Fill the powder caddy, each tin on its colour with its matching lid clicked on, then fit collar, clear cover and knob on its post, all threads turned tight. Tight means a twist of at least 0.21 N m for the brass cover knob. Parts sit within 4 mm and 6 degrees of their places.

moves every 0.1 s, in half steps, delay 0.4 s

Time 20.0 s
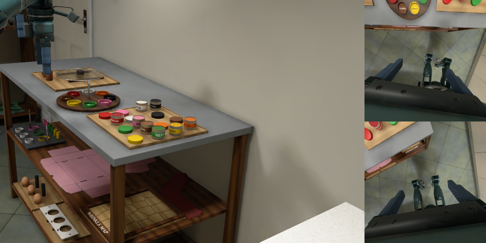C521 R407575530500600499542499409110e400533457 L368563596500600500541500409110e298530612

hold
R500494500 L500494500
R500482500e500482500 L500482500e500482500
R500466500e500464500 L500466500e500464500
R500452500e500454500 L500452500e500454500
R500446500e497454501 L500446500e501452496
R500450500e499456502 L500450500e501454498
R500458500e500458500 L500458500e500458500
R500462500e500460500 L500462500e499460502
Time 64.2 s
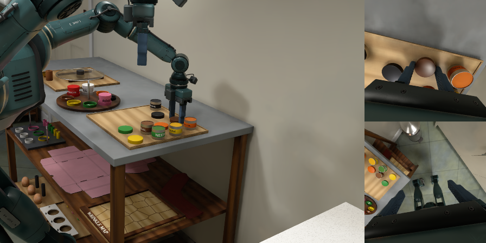C521 R478557494500600499508499400110e446514427 L503637610500600501558500418050e437546609

L491482490498506499500
L480466475497512501500
L467458459500522500500
L457466446500532500500
L452470437500536500500e471456503
L448474436499536502500e474460500
L451474435499536502500
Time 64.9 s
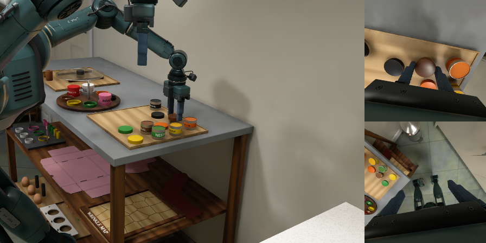C521 R478557494500600499508499400110e446514427 L500631606500600500551500414050e433541610

L450476437499536502500e474480511
L451478439499536502500e474492516
L454478443500534500500
L464484455500526500500
L478488469500516500500
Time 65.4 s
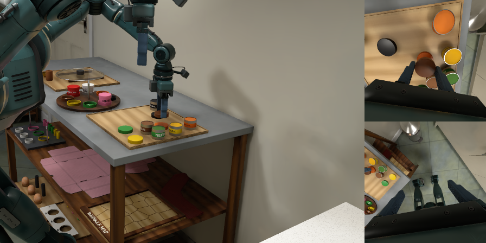C521 R478557494500600499508499400110e446514427 L487624589500600500520500402050e426531612

L489494485499508502500
L496498494
hold
hold
hold
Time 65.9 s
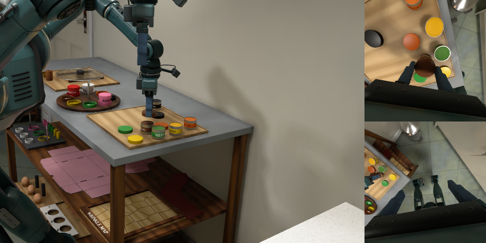C521 R478557494500600499508499400110e445515427 L479620579500600501500501400050e422529613

L500500500
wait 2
L499514504
L496528505
L496538505
L499538502
L500532500
L500526500
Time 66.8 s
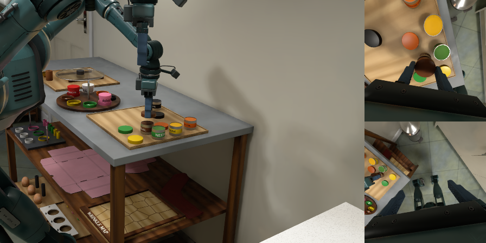C521 R478557494500600499508499400110e445515427 L478623579500600500499500400050e423530613

L500522500
L499524502
L499532502
L499536502
L499536502
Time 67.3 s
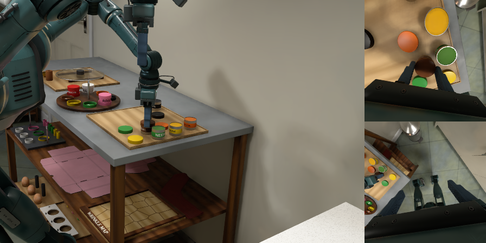C521 R478557494500600499508499400110e445515427 L478630579500600500499500400050e426533612

hold
hold
L497514501
L495496502
L481478514499494502500
L464462531500488500500
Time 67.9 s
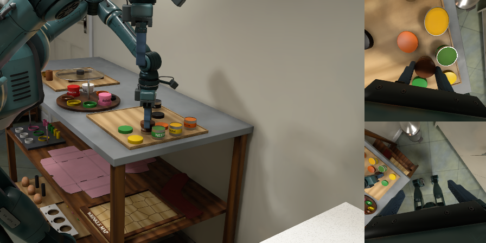C521 R477557493500600499508499400110e446515427 L478630579501600501499501400050e426533612

L440464551500480500500
L424478566500474500500
L416488574500470500500
L415490571500470500500
L423492564499474502500
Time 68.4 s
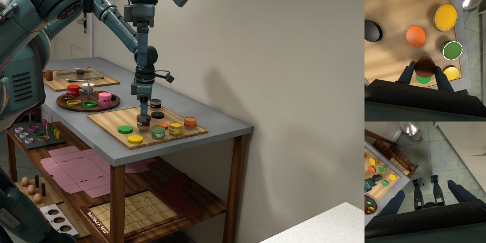C521 R478557494500600499508499400110e445515427 L473625583500600500505500400050e420531615

L432494557501478503500e408514519
L434494557501476503500e426470492
L424490564502474501500e420444474
L418490570502472501500e415450470
L414490573502470501500e419456465
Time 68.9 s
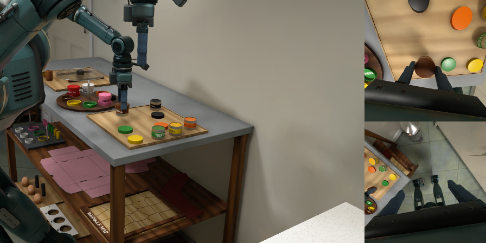C521 R478557494500600499508499400110e445515427 L451622603501600499531499405050e387538630

L414492575501470503500e428456460
L414492575499470502500
L414490575499470502500
L414490575502470501500
L414490573502470501500
